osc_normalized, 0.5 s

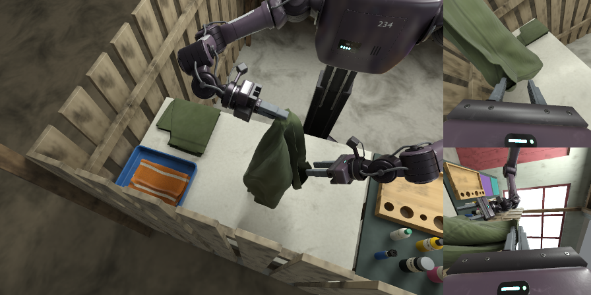R 495 -160 628, 4 98 -18, 1 18 98, 4. L 491 -29 369, 0 -79 -62, -82 35 -45, 45. Base. Camera 885 -120 1211, -39 -24 -89, -35 93 -9

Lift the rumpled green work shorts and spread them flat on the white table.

[0.000, 0.000, 0.000, 0.000, 0.000, 0.000, 0.90, 0.000, -0.121, -0.106, 0.000, 0.000, 0.000, 0.17, 0.000, 0.000, 0.000]
